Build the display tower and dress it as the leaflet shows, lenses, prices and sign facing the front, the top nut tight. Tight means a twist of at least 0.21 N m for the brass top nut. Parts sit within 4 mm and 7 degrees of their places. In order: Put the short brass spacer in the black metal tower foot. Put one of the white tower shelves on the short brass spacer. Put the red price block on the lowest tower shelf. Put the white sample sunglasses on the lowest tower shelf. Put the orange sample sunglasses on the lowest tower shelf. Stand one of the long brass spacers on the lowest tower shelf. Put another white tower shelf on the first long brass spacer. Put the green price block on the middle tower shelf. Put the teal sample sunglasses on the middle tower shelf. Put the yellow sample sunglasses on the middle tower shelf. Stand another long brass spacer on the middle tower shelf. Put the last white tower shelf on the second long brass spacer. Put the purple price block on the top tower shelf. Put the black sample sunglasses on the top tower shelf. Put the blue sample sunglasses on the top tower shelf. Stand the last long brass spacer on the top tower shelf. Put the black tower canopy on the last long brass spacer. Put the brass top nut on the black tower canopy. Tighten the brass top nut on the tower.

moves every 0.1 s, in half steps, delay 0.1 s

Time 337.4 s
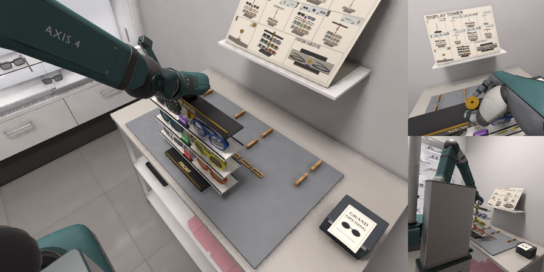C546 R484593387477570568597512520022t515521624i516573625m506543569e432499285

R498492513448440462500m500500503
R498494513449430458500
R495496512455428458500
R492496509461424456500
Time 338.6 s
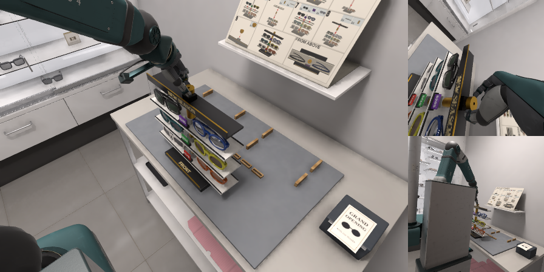C546 R483593388549587504484504599019t515523624i516571625m506543574e432500289

R494506496502466460500i499496500
R500502500499494492500t500503500i499496500
R504498505498520526500i500497499
R506494506499546551500t500507498i501493498m500500498
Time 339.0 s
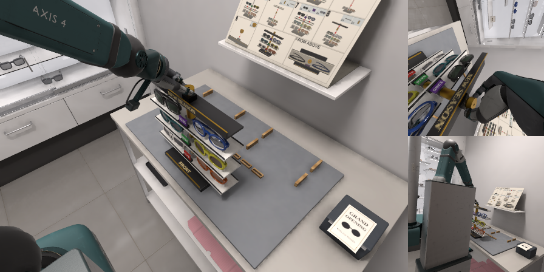C546 R482593388568570520461512591015t515525625i515568626m506543574e431499286

R511492507502564565500t501513497i502489497m500500497
R513494506504572566500m500500497
R512494505509576562500t502514497i501488497m500500497
R511496501515578558500m500500497
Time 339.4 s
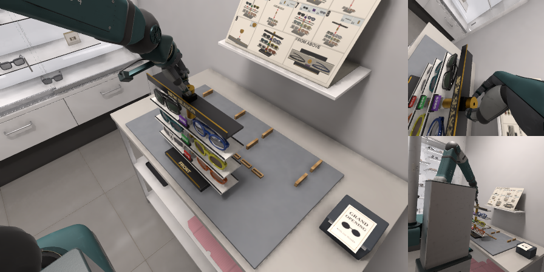C546 R483592388536593498500502600014t514526624i516566625m506543571e433500290

R512496498520578555500m500500497
R511498496525578551500t503513497i502488497m500500497
R510500493530578547500
R507500489537578545500m500500497
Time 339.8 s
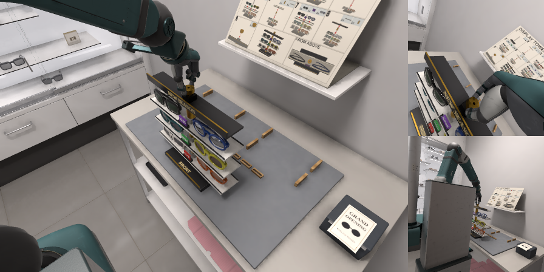C546 R483592388495600504556500583013t514527624i515566625m506543568e435500291

R506502487543576543500
R504504486550572543500m500500497
R502506487553566540500t502509498i501490498
R502506487546550533500t501503499i500497499m500500501
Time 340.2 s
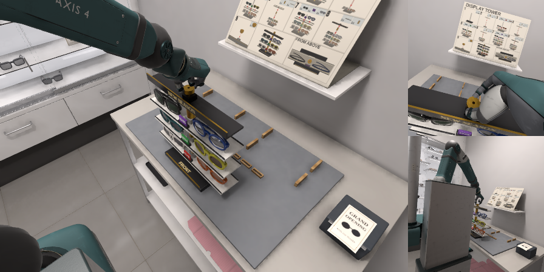C546 R484592388476587543591505541013t514527624i516567625m506543565e433499287

R501506489537536524500t500499500i500501500
R500504494521518514500t500497500i500503500
R499502498508506504500t500495500i500505500
R500500500t501494500i500505500m500500504
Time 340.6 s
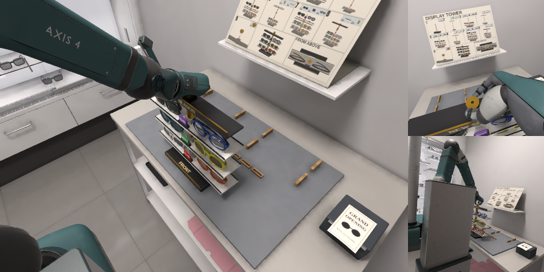C546 R484592387478567571598514517016t514525624i516569626m506543565e432499285

Rt501496500m500500506
R500500500497498499500i500501500m500500506
R501498502485488492500m500500505
R500496506471474482500
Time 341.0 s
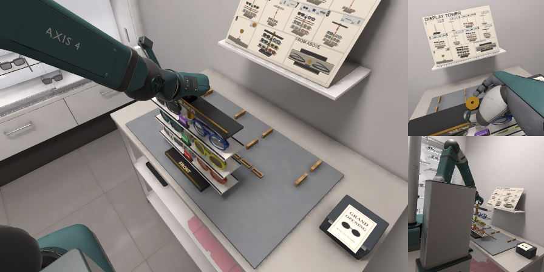C546 R484593387478567571598514517023t515520624i516574626m506543571e432499285

R499494511457456470500
R500494513448440462500
R498494513449432460500
R495496512455426458500
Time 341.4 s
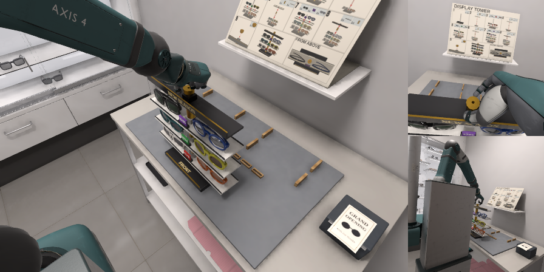C546 R484592388477588541590504544023t515520624i516573626m506543574e433499287

R492496509461424456500
R490498507466422454500
R487500506473420450500
R486502502479420448500
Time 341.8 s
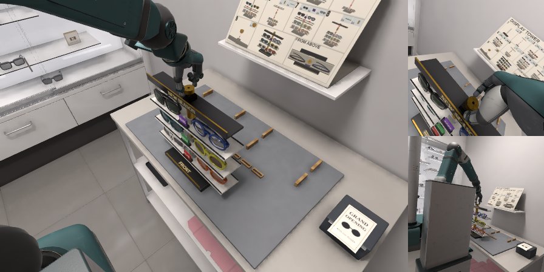C546 R484592388497600502553500585023t515520624i516573626m506543574e435500291

R487502500484422444500
R487504498487424441500t500505500i499495500
R488504495492426437500
R487506494498430434500i500494500
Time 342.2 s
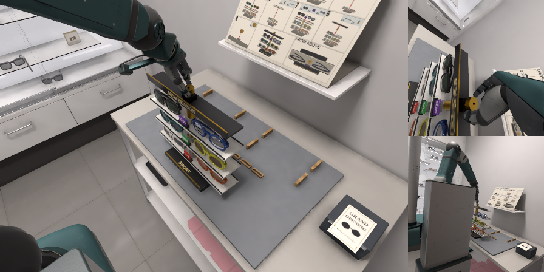C546 R483593388538592499497502600022t515521624i515573626m506543574e433500290

R489506493500446441500t500504500i500494500
R494506496502464460500t500502499i500497499
R500502500500494494500t501505499i501494498m500500499
R503498503498522526500t501510498i502489497m500500497
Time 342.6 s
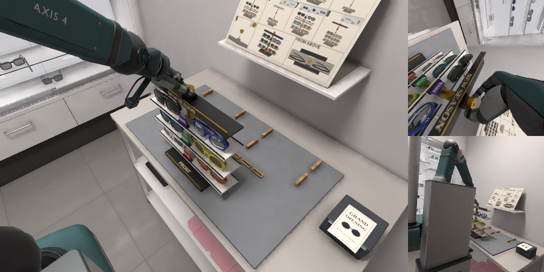C546 R482593388569569520460513591015t515525624i515567626m506543574e431499286

R506494506499546551500t501512497i502488497
R509492508502564565500t501513497i501488497m500500497
R513492506504572566500t502513497m500500497
R512494505509576562500m500500497
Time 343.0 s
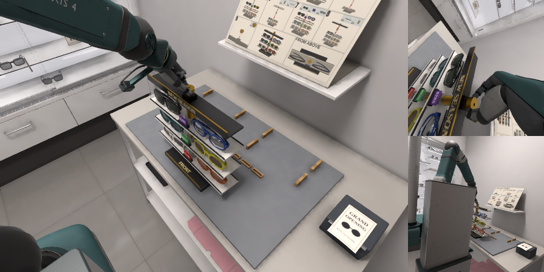C546 R482593388547588503487504599013t514526624i516565625m506543571e432500289

R511496501514578556500m500500497
R512496498519580553500
R511498494524578549500t503512497i502488497m500500497
R510500493532578546500
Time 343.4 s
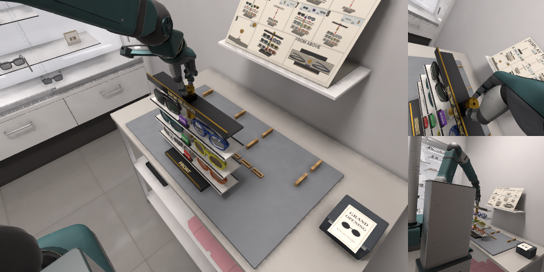C546 R483592389504600498543500591013t514526624i515566625m507543567e435500292

R507502489537578545500m500500497
R506502487543576543500
R504504486550572543500
R501506485553566540500t502509498i501490497m500501499
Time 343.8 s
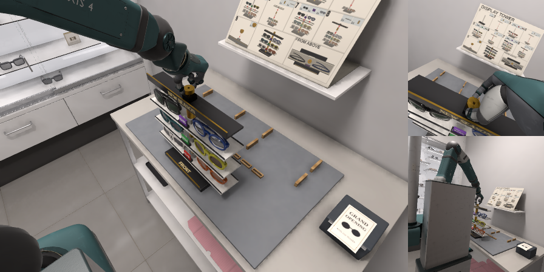C546 R484592388478592532585502552013t514527624i515566625m507543564e434500288

R502506487546550533500t501503499i500497499m500501500
R501504489537536524500t500499500i500501500m500500501
R500504494521518514500t500497500i500503500
Rt500495500i500504500
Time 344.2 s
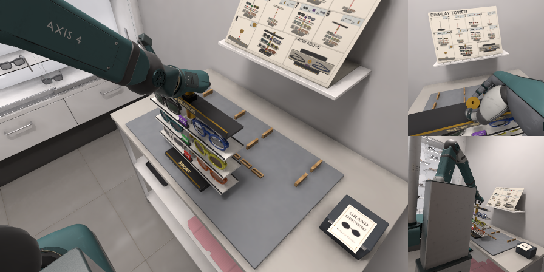C546 R484593387478569569597513519015t514526624i515568625m507544564e432499285

Rt501494500i500505500m500499504
R500500500500500500500t501497501m500500506
Ri500502500m500500506
R500498500497498499500m500500506
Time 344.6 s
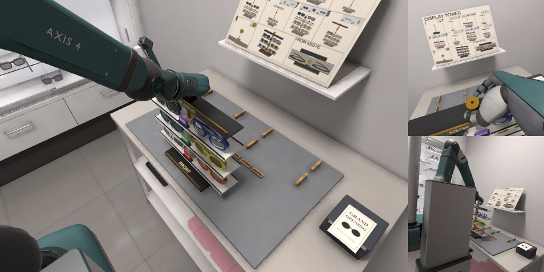C546 R484593387478566572598514516023t514520624i515573626m507543568e432499285

R501498502484488490500
R500496506471474482500
R499494511457456472500
R498492513448440462500
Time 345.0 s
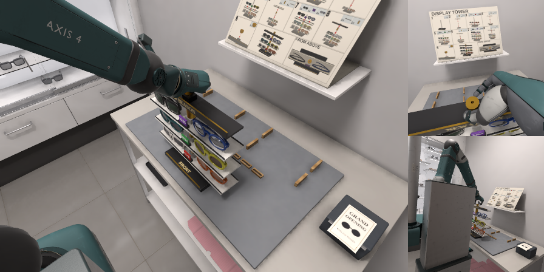C546 R484593387476575562596510524023t515521625i515573626m507543573e432499285

R498494513449430458500
R495496512455426458500m500501501
R492496509461424456500
R490498507466422454500
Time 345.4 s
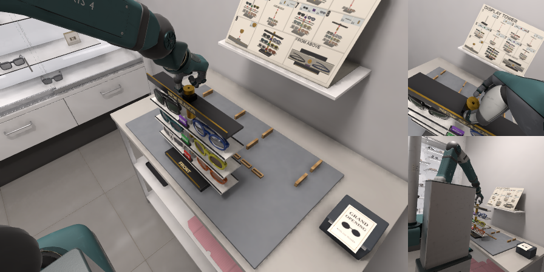C546 R484592388483597518575501566023t515521625i515573626m507543574e434500290

R487500506474422452500
R487502504479422448500
R487502500484422444500
R486504496487422441500t501506500i500495500
